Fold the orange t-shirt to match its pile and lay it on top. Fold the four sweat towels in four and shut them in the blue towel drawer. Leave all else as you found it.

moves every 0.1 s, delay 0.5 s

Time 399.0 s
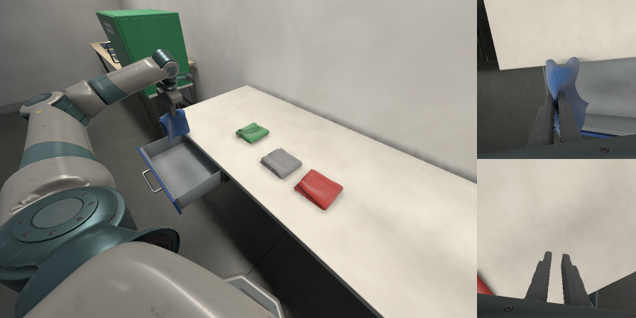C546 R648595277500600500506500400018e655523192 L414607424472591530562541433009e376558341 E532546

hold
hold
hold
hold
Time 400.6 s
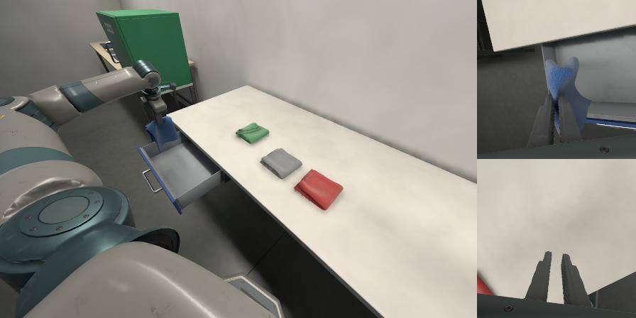C546 R648595277500600500506500400018e655523192 L401612419472591530562541433009e367555332 E532546

hold
hold
hold
hold
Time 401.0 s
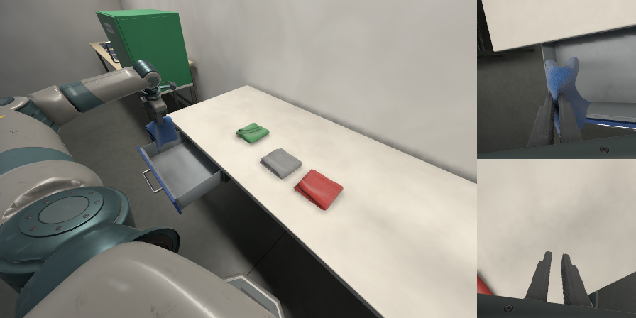C546 R648595277500600500506500400018e655523192 L401612419472591530562541433009e367555332 E532546

hold
L498504498502501501500
L496510497503501502500
L493517496504500503500
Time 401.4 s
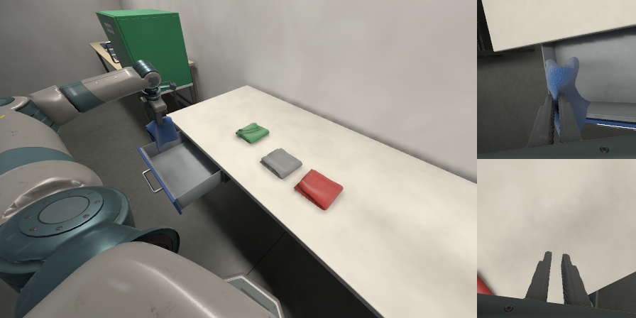C546 R648595277500600500506500400018e655523192 L401612419472591530562541433009e367555332 E532546

L492523496505500505500
L491528497507500506500
L492531497508500507500
L492533497509500507500
L494533498509500508500
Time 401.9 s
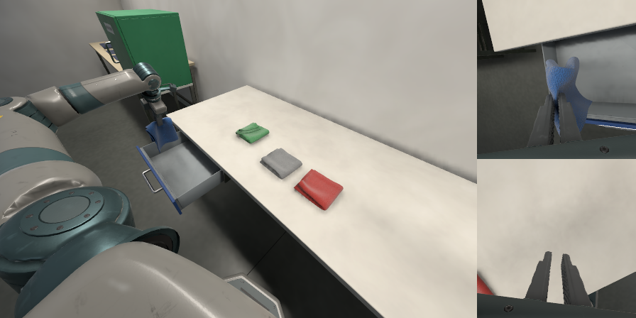C546 R648595277500600500506500400018e655523192 L400615418471590532561543433009e366555330 E532546

L497533496508500507500
L502532494508501507500
L506532489507501506500
L511530484507500506500
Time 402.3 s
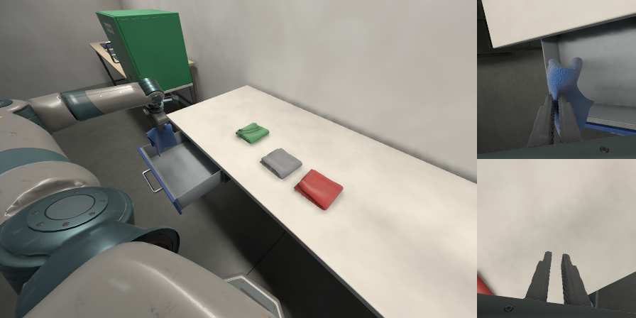C546 R648595277500600500506500400018e655523192 L397624418465585538558552437009e365556329 E532546

L514526480
L516522477504500503500
L519517475
L522514473500500501500
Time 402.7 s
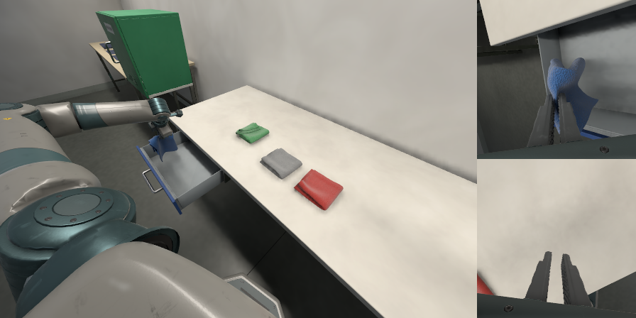C546 R648595277500600500506500400018e655523192 L397635417459579545553561441009e365558330 E532546

L524512472499500500500
L526511471498500499500
L526512471497500498500e507505509
L525513471496500496500
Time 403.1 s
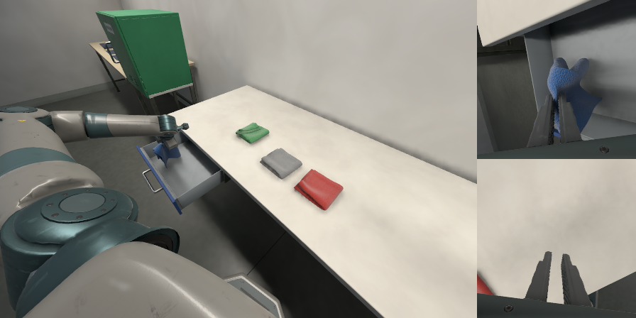C546 R648596277500600500506500400018e655523192 L402643410456575549551566444009e367561331 E532546

L525515472495500495500
L524517472494500495500
L524519472493500494500
L524519473493500494500
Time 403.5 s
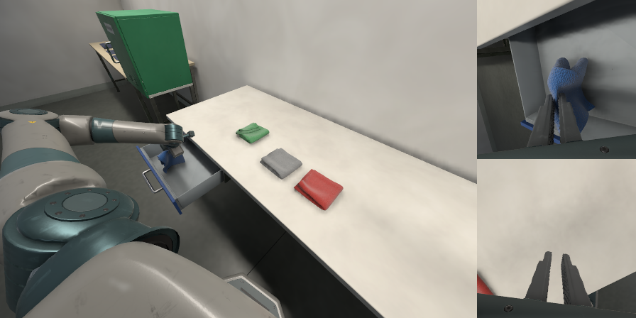C546 R648596277500600500506500400018e655523192 L410647402457577548551564443009e369563333 E532546

L524520473493500494500
L524521473493500494500
L523522474493500493500
L522523474492500493500
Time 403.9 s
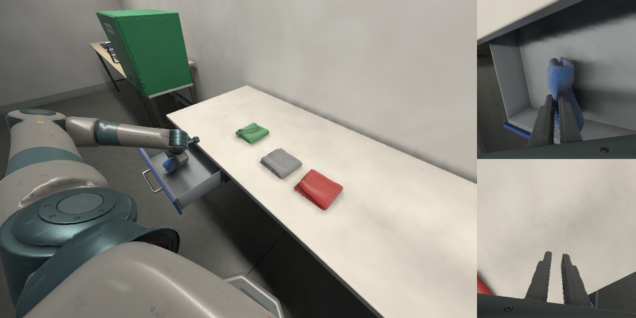C546 R648596277500600500506500400018e655523192 L417652393461581543554558440009e371564335 E532546

L522523474492500493500
L523522474493500493500
L522521475494500494500
L519519477495500495500
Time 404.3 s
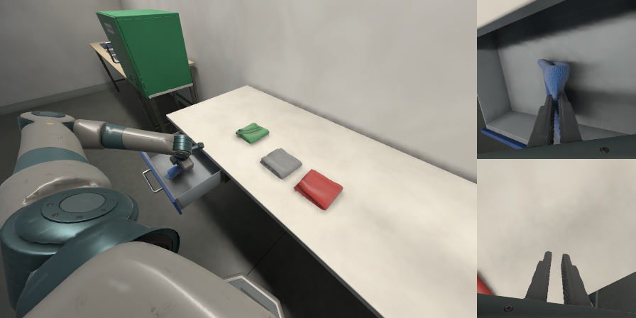C546 R648596277500600500506500400018e655523192 L425659385466586537558551436008e373567337 E532546

L516515481495500496500
L513512484496500496500
L508507489
hold
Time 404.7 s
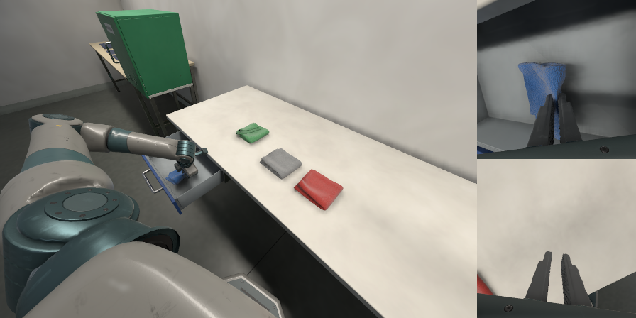C546 R648596277500600500506500400018e655523192 L432666378472591531561542433008e375570339 E532546

L502501497499500499500
hold
hold
hold
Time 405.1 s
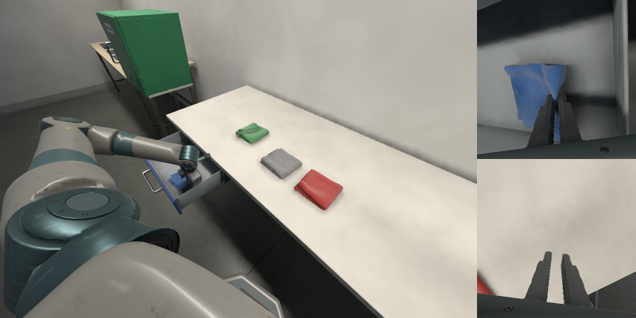C546 R648596277500600500506500400018e655523192 L436671373476593527563537431008e376573340 E532546

hold
hold
L500499500
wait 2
L501503499
L501507498500500500526
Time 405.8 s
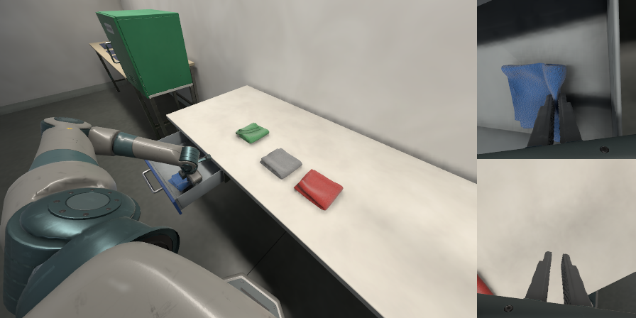C546 R648596277500600500506500400018e655523192 L437671372476593527563536431008e377573340 E532546

L501507498
hold
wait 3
L501495497
L503488495
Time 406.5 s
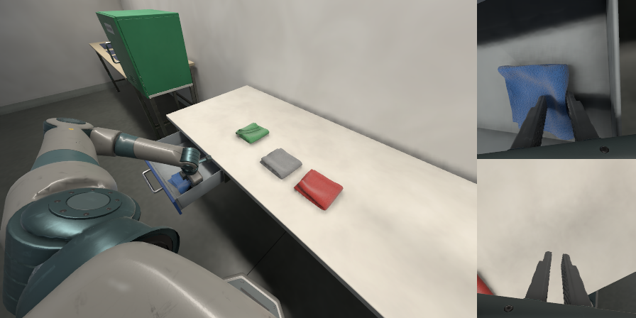C546 R648596277500600500506500400018e655523192 L437673372476593526563536431034e377574341 E532546

L506479492
L508470490
L509465490
L508462492
L506461494
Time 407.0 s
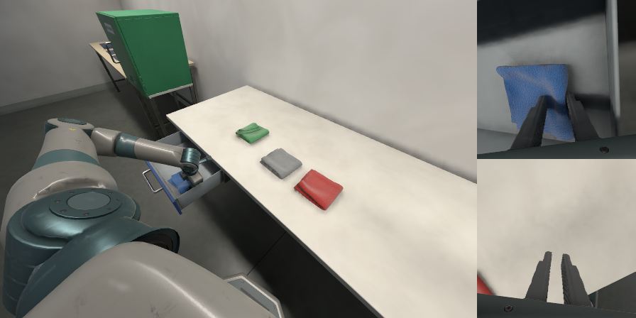C546 R648596277500600500506500400018e655523192 L437672371476593526563536431034e377574341 E532546

L505460497e499485502
L504460499e499485502
L503461500
L503466499
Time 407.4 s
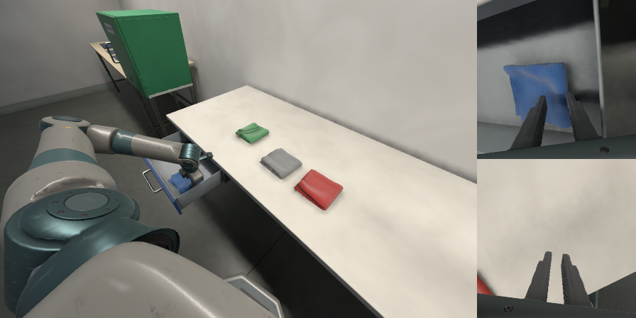C546 R648596277500600500506500400018e655523192 L440663369476593527563536431034e376571340 E532546

L502473499
L500483499
hold
L499496500
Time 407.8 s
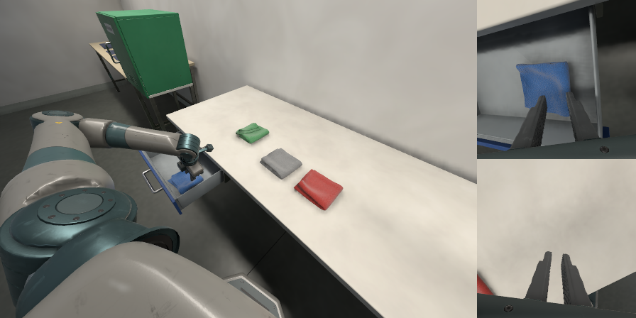C546 R648596277500600500506500400018e655523192 L442651368476593527563536431034e376567340 E532546

hold
hold
hold
L503491501
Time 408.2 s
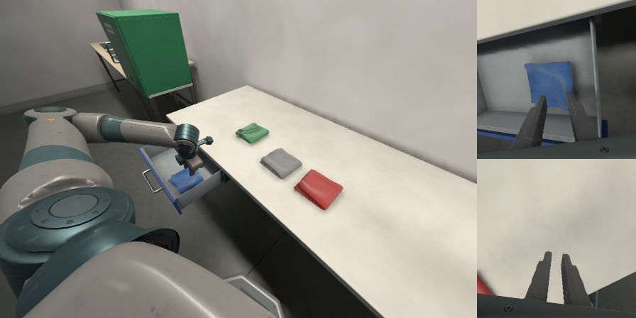C546 R648596277500600500506500400018e655523192 L442644368476593527563536431034e375565340 E532546

L508482503499500499500
L514470506
L519463509498500498500
L525461513
L531464517498500498500
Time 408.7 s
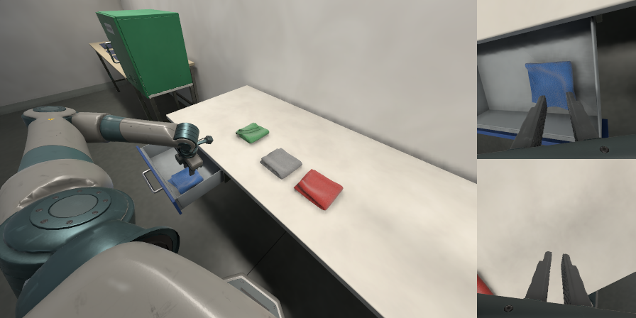C546 R648596277500600500506500400018e655523192 L442643368476593526563536431034e375565340 E532546

L537469521
L541473525498500498500
L544477529
L547479532
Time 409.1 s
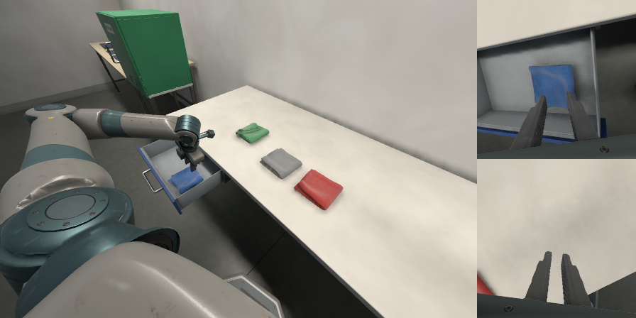C546 R648596277500600500506500400018e655523192 L446635371477594525563534430034e378564343 E532546

L549483535499500499500e551501531
L551485536499500499500e553494530
L552488537499500498500e552489527
L551490537499500498500e552490524
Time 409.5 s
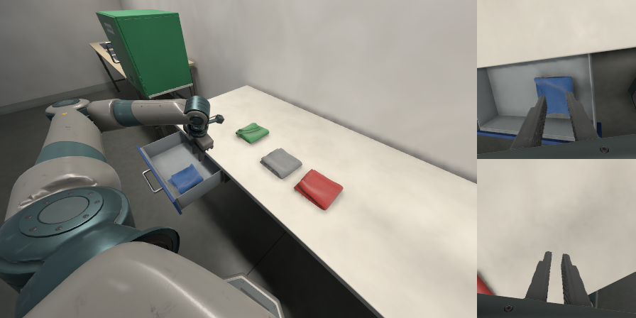C546 R648596277500600500506500400018e655523192 L457625377479595523564531430034e389564352 E532546

L550493537
L550496536500500498504
L549500535500500499500
L549501535500500499504
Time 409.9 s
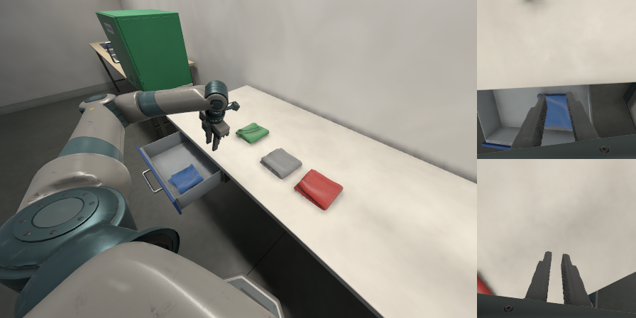C546 R647595277500600500506500400018e655523192 L473620388480596521564529429034e405563361 E532546

L549502535500500499500
L549503536500500499503
L548504535500501498500e557499508
L548506535e559498506
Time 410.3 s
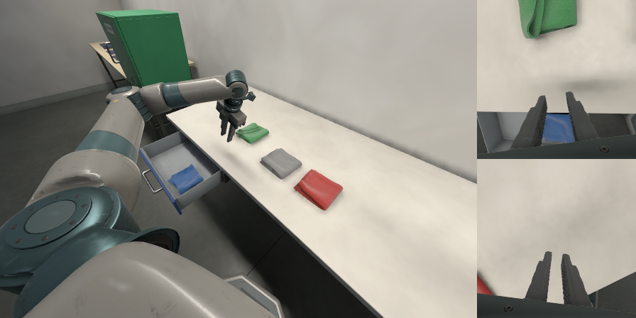C546 R647596277500600500506500400018e655523192 L488619400481596520565527429038e421562368 E532546

L545507534
L542508531501500499503
L535508527501500499500
L528507521
